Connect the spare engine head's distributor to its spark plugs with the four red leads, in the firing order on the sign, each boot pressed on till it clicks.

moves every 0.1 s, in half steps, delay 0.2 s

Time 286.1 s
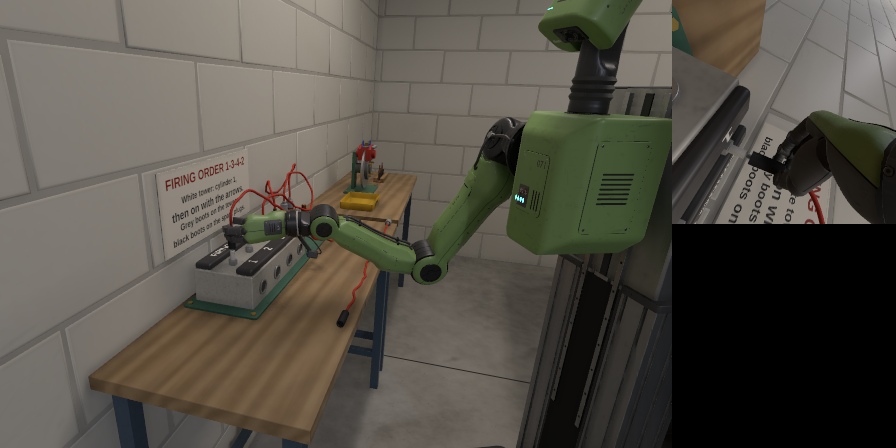C519 R439583481418515556443492418008t514534624i524559626m506556625r490544555e559601485

R501510498
R500504500
R500502500500500500500
hold
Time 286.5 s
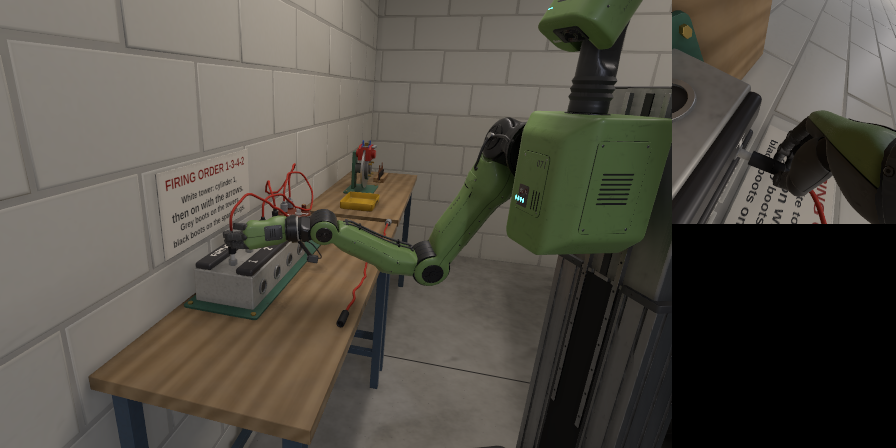C519 R439585481418515556443492418009t514534624i524560626m506556625r490544555e560601485

hold
R502506501
R502512501502500501500
R502516501
R500522503501500498500
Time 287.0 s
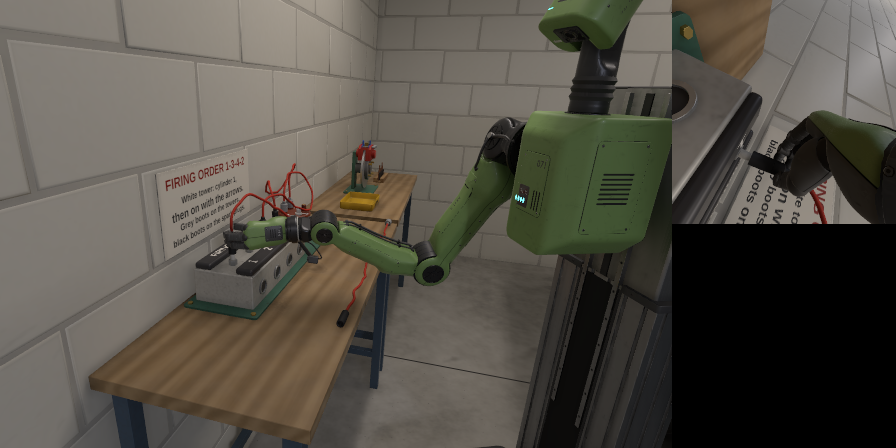C519 R440586481418514555443492418009t514534624i524560626m506556625r490544555e560602485

R500526503
R500524503
R502526504
R502532504
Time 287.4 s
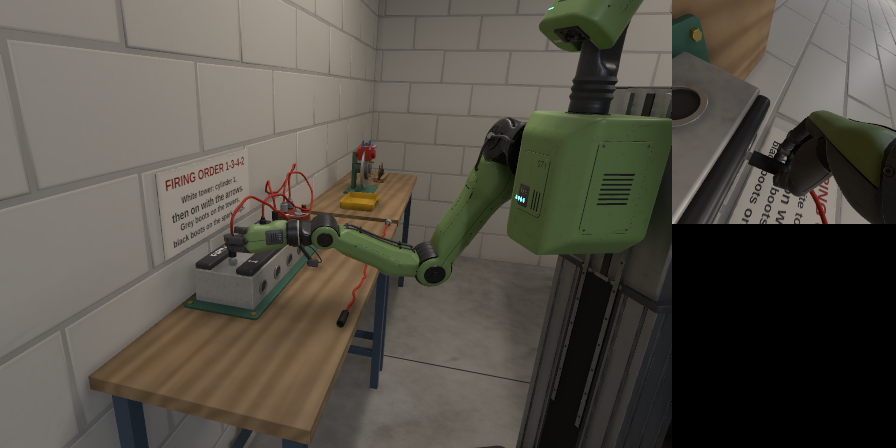C519 R440588481418513555444492418009t514534624i524560626m506556625r490544555e561602485

R501536506501500496500
R502540507
R501540506
R501530506
